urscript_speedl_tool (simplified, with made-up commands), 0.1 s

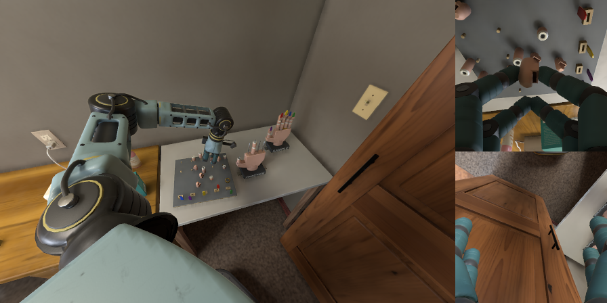R 365 48 67, 0 100 0, -78 0 63, 112, tips 19 -66 131, 19 66 131, -19 66 131, -19 -66 131. L -86 512 452, -31 95 0, 3 1 -100, 12, tips 19 12 130, 19 -17 131, -19 -5 131, -19 5 130. Base. Head 39 46. Camera 652, 0 72 70, 100 0 0

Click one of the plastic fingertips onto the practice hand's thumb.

right: speedl(in_tool([0.003, -0.003, -0.001, 0.00, 0.00, 0.00]), a=5)
right: rq_move(0)
right: set_thumb([0.000, 0.000, 0.000])
right: set_index([0.000, 0.000, 0.000])
right: set_middle([0.000, 0.000, 0.000])
right: set_ring([0.000, 0.000, 0.000])
left: speedl(in_tool([0.169, -0.003, -0.159, -0.16, -0.02, -0.46]), a=5)
left: rq_move(255)
left: set_thumb([0.000, 0.000, 0.000])
left: set_index([0.000, 0.000, 0.000])
left: set_middle([0.000, 0.000, 0.000])
left: set_ring([0.000, 0.000, 0.000])
set_base([0.000, 0.000, 0.00])
set_head([0.00, 0.00])
